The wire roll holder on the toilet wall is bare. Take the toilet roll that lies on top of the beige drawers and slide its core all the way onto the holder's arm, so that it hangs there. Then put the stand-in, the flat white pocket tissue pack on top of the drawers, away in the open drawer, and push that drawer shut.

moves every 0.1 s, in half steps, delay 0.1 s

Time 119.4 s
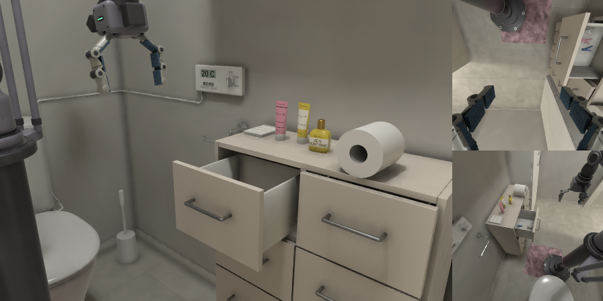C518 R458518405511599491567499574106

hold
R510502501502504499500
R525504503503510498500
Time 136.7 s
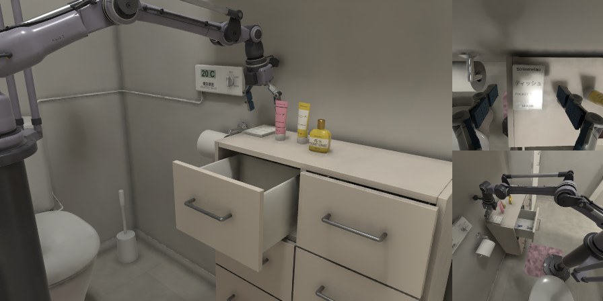C518 R532552517520597516572497430098

R514546508
R509538507
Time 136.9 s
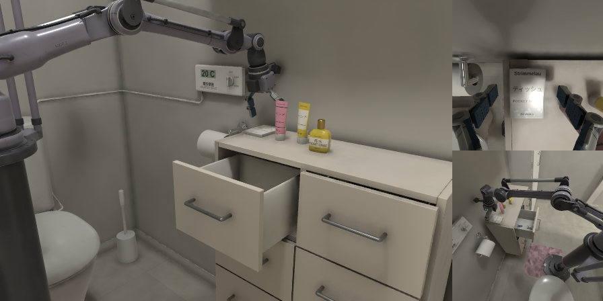C518 R533558518520597516572497430098

R506532506
R506528506
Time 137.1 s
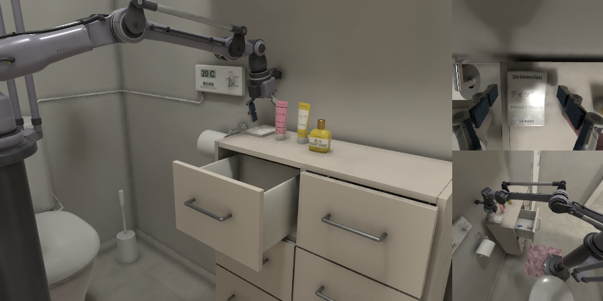C518 R534561519520597516572497430098

R504516502
R500506500
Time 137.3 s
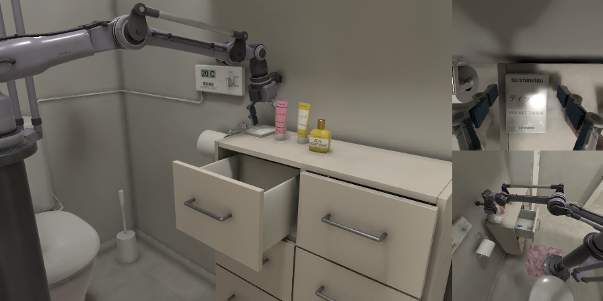C518 R535564519520597516572497430098

hold
R500500500500500500471
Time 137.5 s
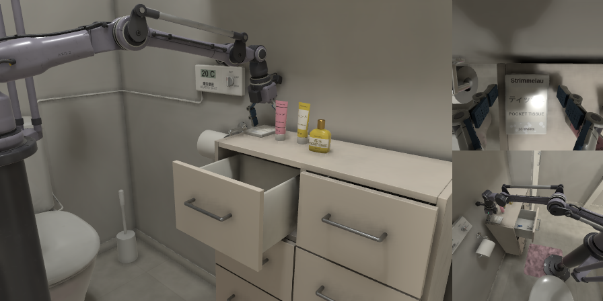C518 R535564519520597516572497430098

hold
hold
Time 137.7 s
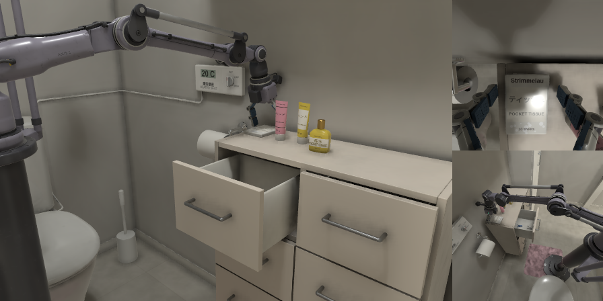C518 R535564519520597516572497430095

hold
hold
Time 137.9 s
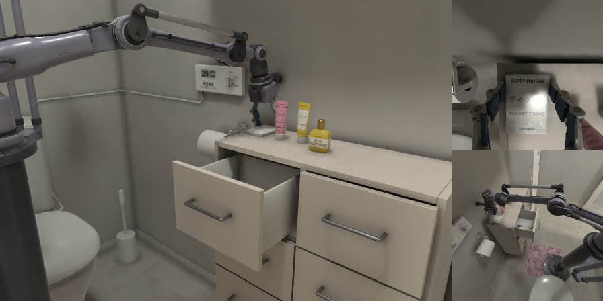C518 R535564519520597516572497430074

hold
R500502500500500500495
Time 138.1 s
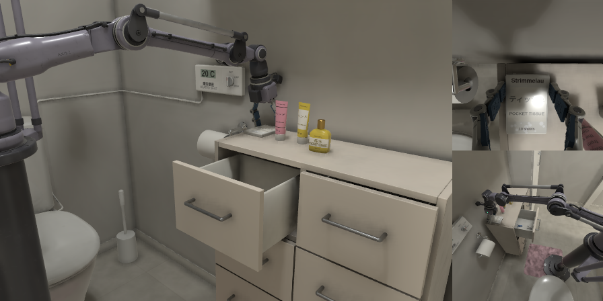C518 R535564519520597517572497430074

hold
hold
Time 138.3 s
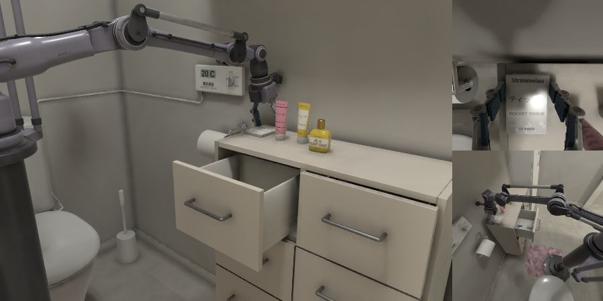C518 R535564519520597517572497430074

hold
hold
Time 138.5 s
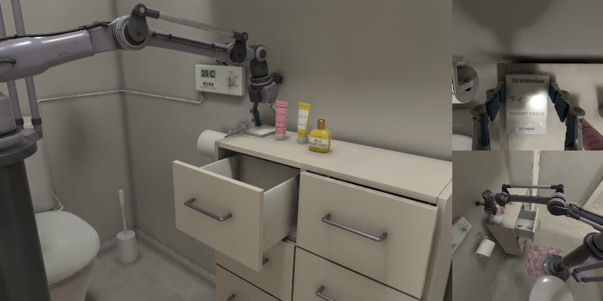C518 R535564519520597517572497430074

R495478503
R487452505
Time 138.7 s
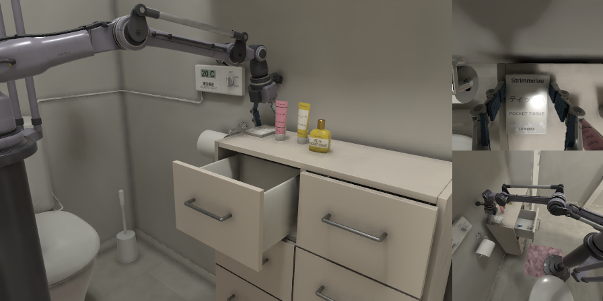C518 R535564519520597517572497430074

R469436500500506500500
R455438487499514503500
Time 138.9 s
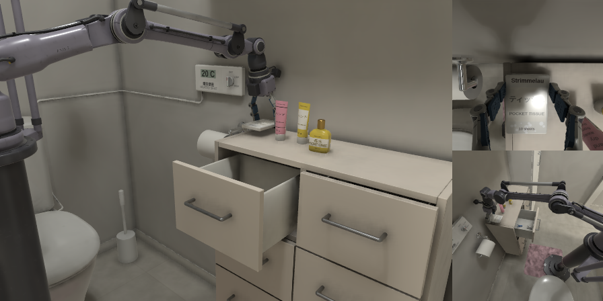C518 R533559520520597517572497430074

R434460465499526505500
R418484444500536507500
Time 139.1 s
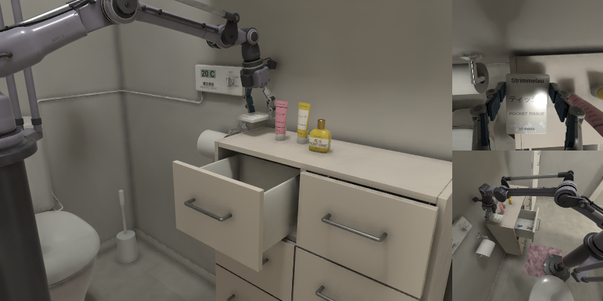C518 R529553519520597516568497427074

R411500430501544509500
R418504418499550510500
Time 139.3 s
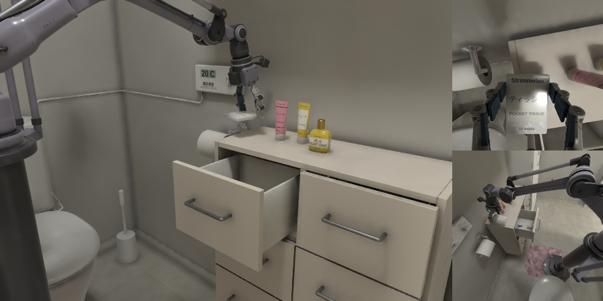C518 R518551511520597513555499417074

R439508406497556511500
R465512395497560511500
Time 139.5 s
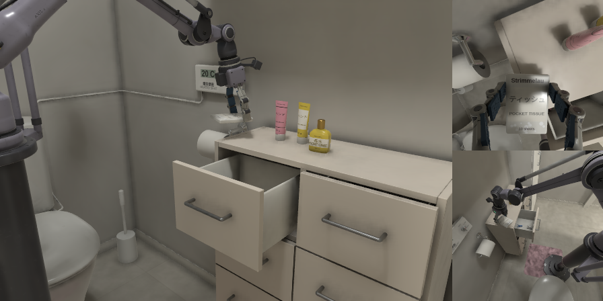C518 R509551502519598509538501407074

R496514388498564508500
R515516386498566508500
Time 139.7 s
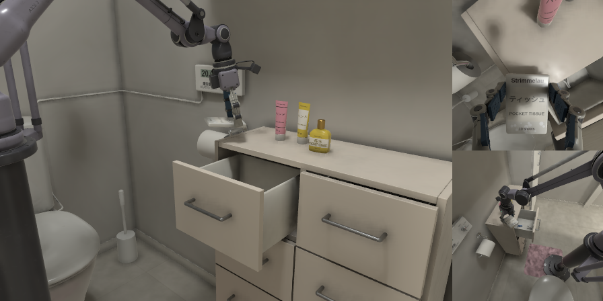C518 R506552494518598505522501402074

R525518387498564508500
R528518387497564507500
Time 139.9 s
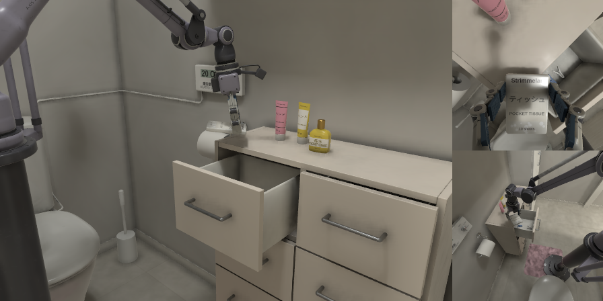C518 R508554478515599500491501400074

R527518393496564505500
R524516397497562502500
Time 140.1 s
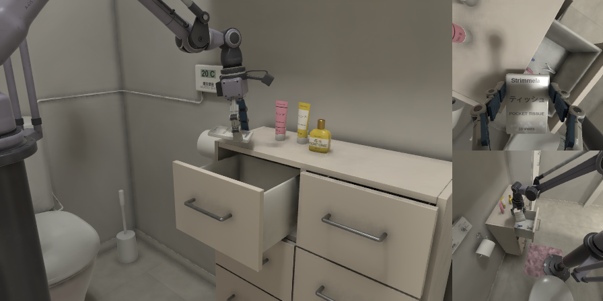C518 R511556466513599496468500405074

R520514413497552502500
R515510432497540502500
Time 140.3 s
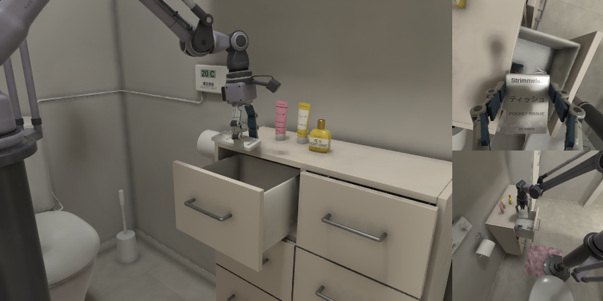C518 R513558456511599492448499415074

R512508451498528501500
R508504470500518500500
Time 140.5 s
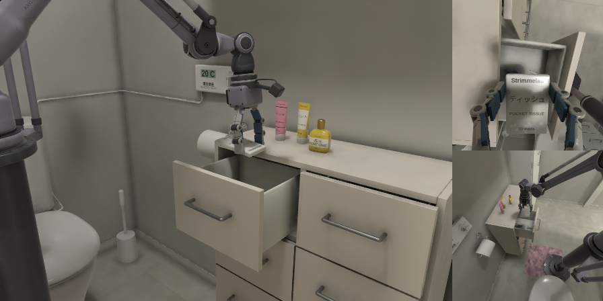C518 R515559449509599490437498423074

R502502485498510501500
hold
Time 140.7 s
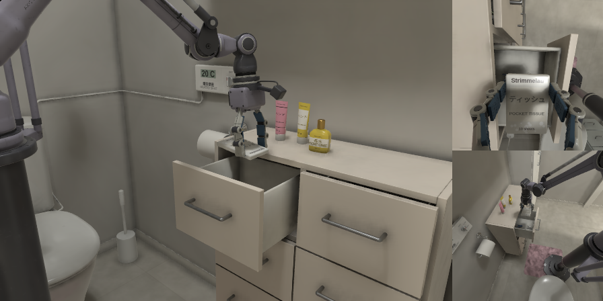C518 R515559446508599490432498426074

hold
R501500502
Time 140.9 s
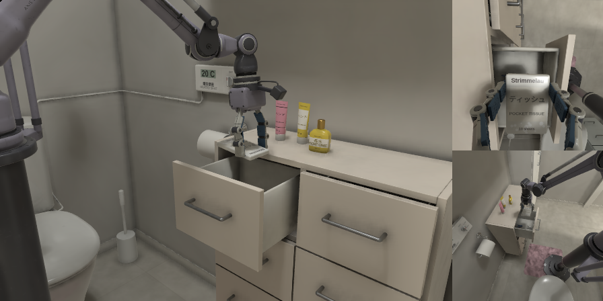C518 R515559446508599489432497427074

hold
hold
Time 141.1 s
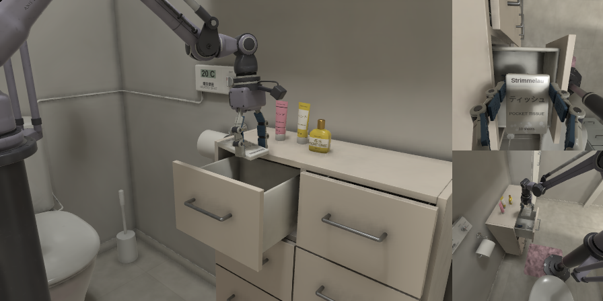C518 R515559446508599489432497427074

R500518500498504497500
R501542497497508495500
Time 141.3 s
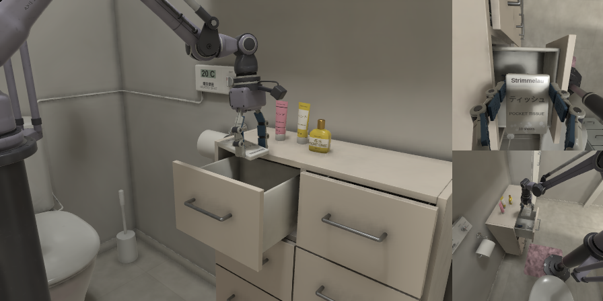C518 R515559446508599489432497427074

R502564496495510496500
R506580494496508498500
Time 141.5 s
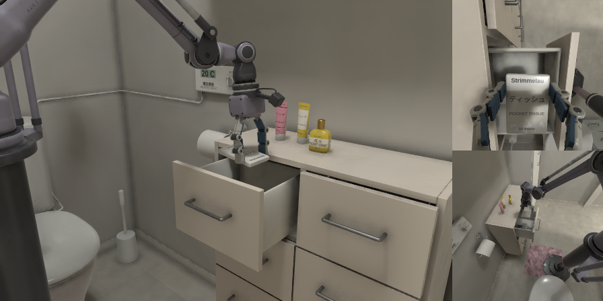C518 R515565446510599487429498429074

R506590494499504498500
R509592492
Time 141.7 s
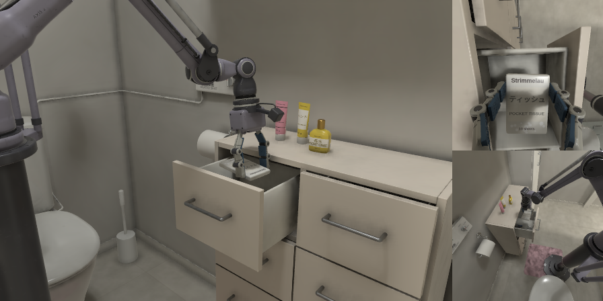C518 R516574445510598486427497431074

R509592492
R509592492
